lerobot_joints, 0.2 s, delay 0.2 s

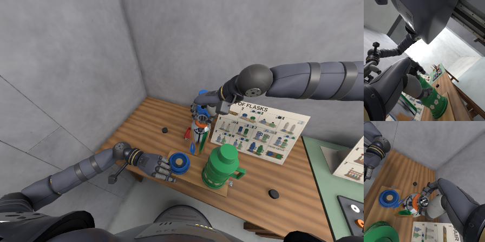R joints 115 43 -108 123 -93 46 -149, 446 -49 1135, 0 0 -100, 59 81 1, 35, tips 13 22 124, 24 70 125, 6 73 126, -10 42 56, -22 42 51. L joints 10 53 -42 118 134 -62 -106, 262 62 988, -14 -77 -62, 37 54 -76, 28, tips 14 -17 125, 15 -76 126, 6 -44 74, -10 -40 66, -21 -39 59. Torso joints 774. Base. Camera 128 5 1482, 65 5 -75, 7 -100 0
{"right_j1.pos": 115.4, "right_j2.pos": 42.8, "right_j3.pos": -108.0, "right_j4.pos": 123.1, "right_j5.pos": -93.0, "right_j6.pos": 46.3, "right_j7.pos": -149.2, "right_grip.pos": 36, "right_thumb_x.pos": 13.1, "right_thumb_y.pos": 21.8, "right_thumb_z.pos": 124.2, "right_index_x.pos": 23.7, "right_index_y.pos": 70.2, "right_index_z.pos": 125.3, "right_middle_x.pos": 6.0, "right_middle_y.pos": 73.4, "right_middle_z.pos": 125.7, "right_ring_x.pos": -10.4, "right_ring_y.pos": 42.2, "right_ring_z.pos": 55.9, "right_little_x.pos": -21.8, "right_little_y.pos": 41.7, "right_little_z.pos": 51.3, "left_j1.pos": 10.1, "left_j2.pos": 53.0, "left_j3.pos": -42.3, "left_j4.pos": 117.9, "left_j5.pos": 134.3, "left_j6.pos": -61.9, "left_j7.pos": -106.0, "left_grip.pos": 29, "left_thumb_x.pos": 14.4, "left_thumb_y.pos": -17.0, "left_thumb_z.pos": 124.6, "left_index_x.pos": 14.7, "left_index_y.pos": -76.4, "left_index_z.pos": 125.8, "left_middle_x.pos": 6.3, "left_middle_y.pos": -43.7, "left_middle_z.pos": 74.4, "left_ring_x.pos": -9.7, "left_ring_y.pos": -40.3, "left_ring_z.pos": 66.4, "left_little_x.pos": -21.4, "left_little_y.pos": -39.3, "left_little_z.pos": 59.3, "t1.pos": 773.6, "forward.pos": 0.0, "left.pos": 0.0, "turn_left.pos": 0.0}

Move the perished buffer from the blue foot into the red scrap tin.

{"right_j1.pos": 118.1, "right_j2.pos": 53.8, "right_j3.pos": -108.9, "right_j4.pos": 121.9, "right_j5.pos": -87.9, "right_j6.pos": 50.2, "right_j7.pos": -156.7, "right_grip.pos": 21, "right_thumb_x.pos": 18.0, "right_thumb_y.pos": 53.9, "right_thumb_z.pos": 112.8, "right_index_x.pos": 21.9, "right_index_y.pos": 55.0, "right_index_z.pos": 120.7, "right_middle_x.pos": 5.5, "right_middle_y.pos": 57.6, "right_middle_z.pos": 119.7, "right_ring_x.pos": -10.6, "right_ring_y.pos": 42.5, "right_ring_z.pos": 55.5, "right_little_x.pos": -21.1, "right_little_y.pos": 40.8, "right_little_z.pos": 52.1, "left_j1.pos": 25.7, "left_j2.pos": 53.5, "left_j3.pos": -50.3, "left_j4.pos": 112.8, "left_j5.pos": 116.6, "left_j6.pos": -59.8, "left_j7.pos": -89.0, "left_grip.pos": 29, "left_thumb_x.pos": 14.5, "left_thumb_y.pos": -17.0, "left_thumb_z.pos": 124.6, "left_index_x.pos": 14.6, "left_index_y.pos": -76.4, "left_index_z.pos": 125.7, "left_middle_x.pos": 6.2, "left_middle_y.pos": -43.7, "left_middle_z.pos": 74.4, "left_ring_x.pos": -9.7, "left_ring_y.pos": -40.4, "left_ring_z.pos": 66.5, "left_little_x.pos": -21.2, "left_little_y.pos": -39.3, "left_little_z.pos": 59.2, "t1.pos": 774.2, "forward.pos": 0.0, "left.pos": 0.0, "turn_left.pos": 0.0}
